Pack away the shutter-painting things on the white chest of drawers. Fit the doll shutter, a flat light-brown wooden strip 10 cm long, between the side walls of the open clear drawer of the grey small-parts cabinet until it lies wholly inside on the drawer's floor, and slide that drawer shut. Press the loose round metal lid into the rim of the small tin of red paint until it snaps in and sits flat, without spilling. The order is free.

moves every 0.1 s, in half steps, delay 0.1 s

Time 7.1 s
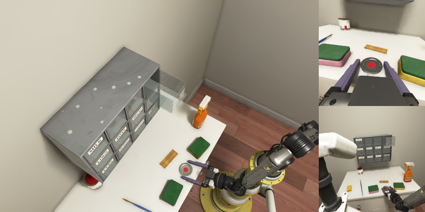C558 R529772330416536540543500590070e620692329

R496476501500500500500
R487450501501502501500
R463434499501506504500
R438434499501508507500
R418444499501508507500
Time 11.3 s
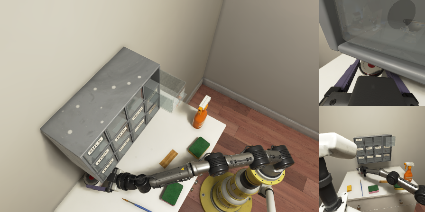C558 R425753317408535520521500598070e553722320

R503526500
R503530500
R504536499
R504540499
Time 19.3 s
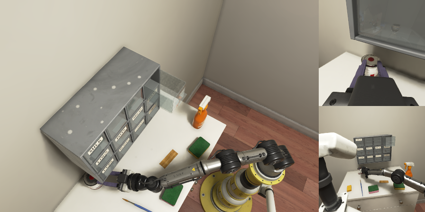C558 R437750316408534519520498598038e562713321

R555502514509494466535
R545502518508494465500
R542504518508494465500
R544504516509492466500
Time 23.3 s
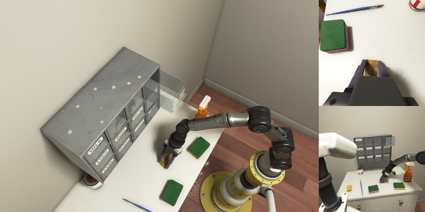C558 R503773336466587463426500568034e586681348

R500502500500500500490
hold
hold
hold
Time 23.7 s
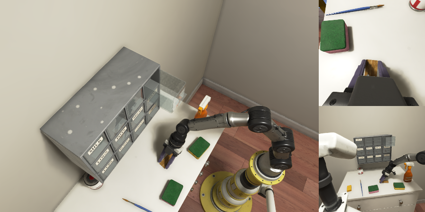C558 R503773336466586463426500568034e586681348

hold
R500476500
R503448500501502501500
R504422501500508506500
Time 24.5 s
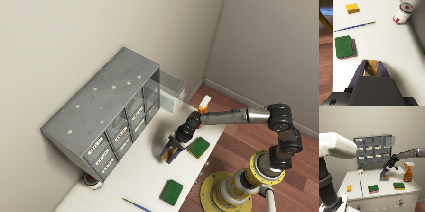C558 R505752336457584467434496575034e599673345

R524402505500530517500
R525402506500530517500
R524402507500528517500
R524400507501528518500
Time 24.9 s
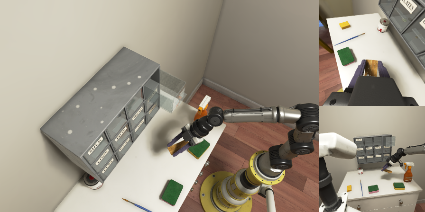C558 R511730338440577478453489588034e619666341

R527402507501530518500
R527400507498530518500
R525400509498530518500
R527400507498530518500
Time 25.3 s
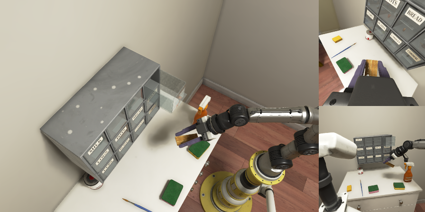C558 R517706340425566495478483596034e635664339

R527400507498530518500
R527400510500530517500
R525402512500530517500
R521404516498530518500
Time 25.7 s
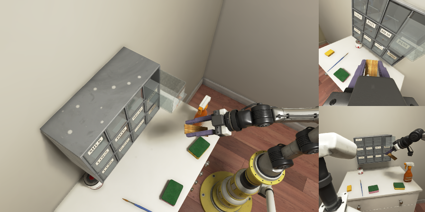C558 R523684342418556512503482598034e645664339

R514406520498530518500
R505410526497532517500
R495418532494532514500
R481428541493532513500
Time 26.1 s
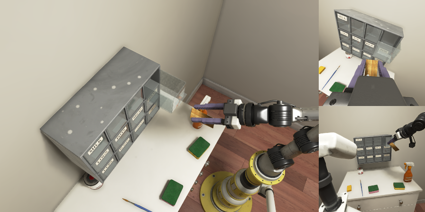C558 R525663346417546531528486595034e645664340

R470438549490532513500
R457454556490528510500
R450468554489524505500
R457482545491518503500
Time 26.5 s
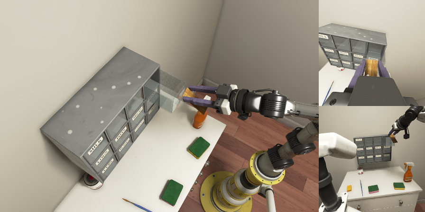C558 R518651357422543545549496587034e630663338

R468490531494512503500
R483496517
hold
hold
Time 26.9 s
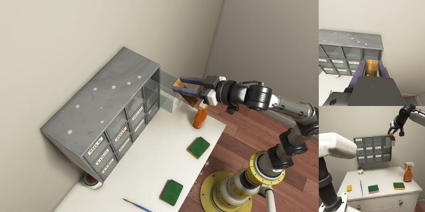C558 R512649363425544550555500583034e618665337

hold
R487478507504500507500
R474454517507500513500
R463444525510500516500
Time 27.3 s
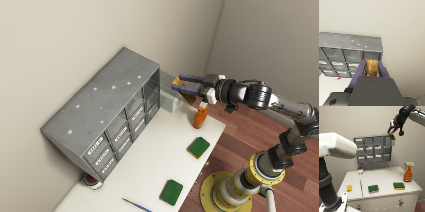C558 R510646364423540550555500584034e617665337

R453446532513502516500
R446482536507502507500
R447524535497500497500
R463560525490500487500
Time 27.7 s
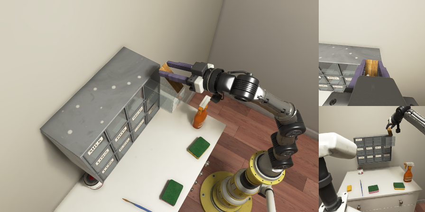C558 R500639371421532553556500583034e604669338

R480580514486500480500
R490582507485500479500
R493576504485500476500
R494562503486500477500
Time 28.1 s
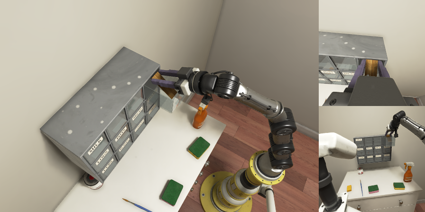C558 R496654374426546549556500583034e599671340

R496550501488500481500
R497538503489500486500
R497532503492500489500
R499526501494500491500
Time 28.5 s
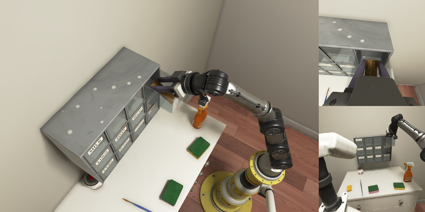C558 R494666375434562543556501583034e592674342

R499518501496500493500
R499510501
hold
hold
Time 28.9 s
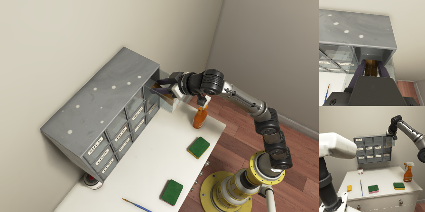C558 R494669375437565542556500583034e589676343

hold
R499500499500500500510
R499500499500500500508
hold
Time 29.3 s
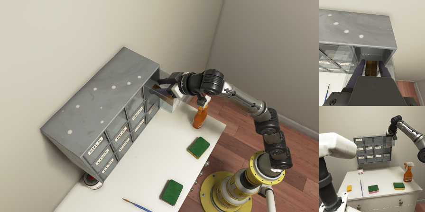C558 R494669375437565542556500583044e589676343

hold
hold
hold
R517484489503500503500
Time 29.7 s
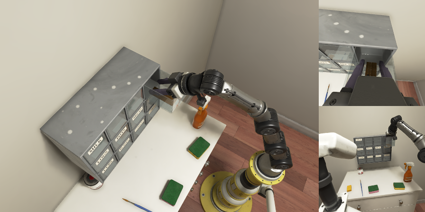C558 R494669375437565542556500583042e589676343

R534468478504500507500
R549454470507500510500
R551452467508500511500
R554450464508500511500
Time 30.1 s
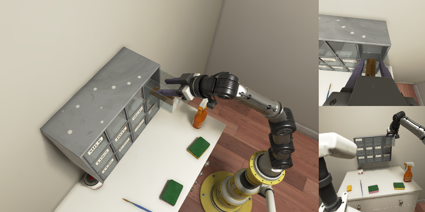C558 R502662370433560545556500583042e599671340

R554454464507500510500
R559466460506500509500
R559484460504500507500
R544520471
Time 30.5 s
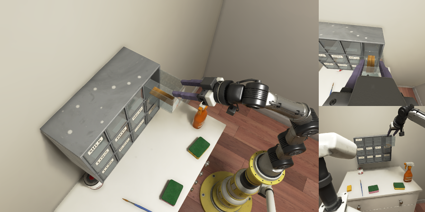C558 R514653361429552548556500583042e614665337

R520550486
R483544511
R451520533
R437506542
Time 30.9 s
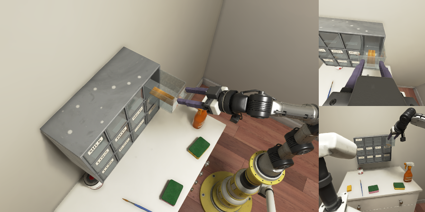C558 R515661361429551548556500583042e625664337

R439502540
R444500537
R450498535
R456498529
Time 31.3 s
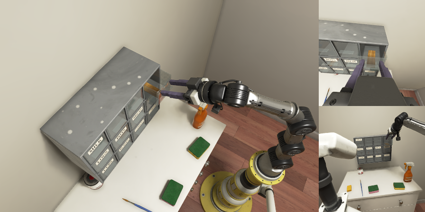C558 R503661369429552548556500583042e611666339

R463500525
R470500521
R474500517
R480500514
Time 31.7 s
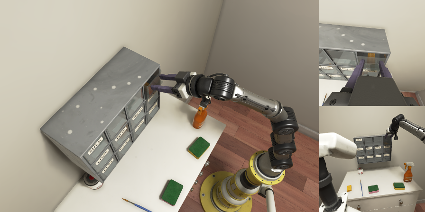C558 R495661374429552548556500583042e600670341

R487500510
R493498504
hold
hold
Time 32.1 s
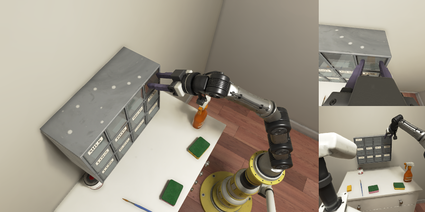C558 R493661376429552548556500583042e596672342

hold
R517504489500500500538
R539506474
R557506461
R560510458
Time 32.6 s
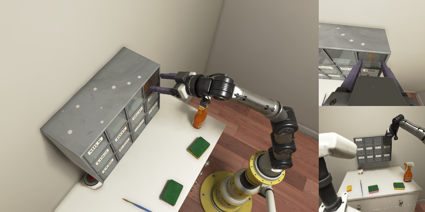C558 R497662373429552548555500583061e602669340

R553508465
R539508474500500500500
R520504486
hold
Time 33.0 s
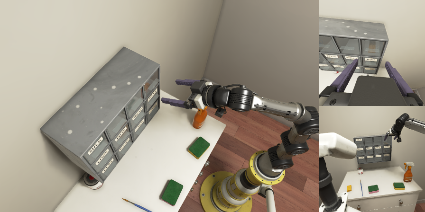C558 R508663366429551548555500583080e617665338

hold
R501500501
hold
hold
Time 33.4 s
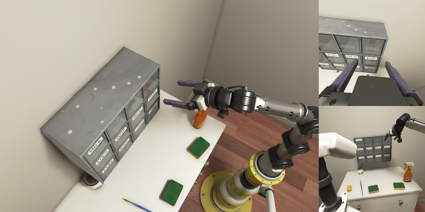C558 R509664365429551548555500583080e618665338

hold
hold
hold
hold
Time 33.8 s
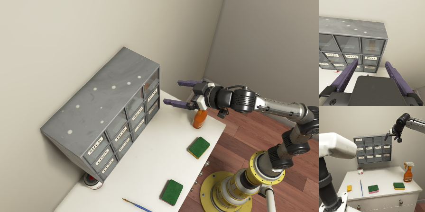C558 R509664365429551548555500583080e618665338

hold
hold
hold
hold
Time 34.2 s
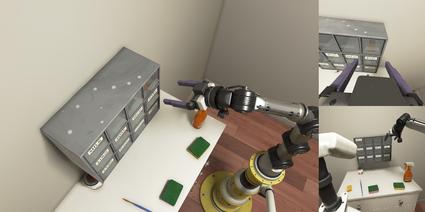C558 R509664365429551548555500583080e618665338

done
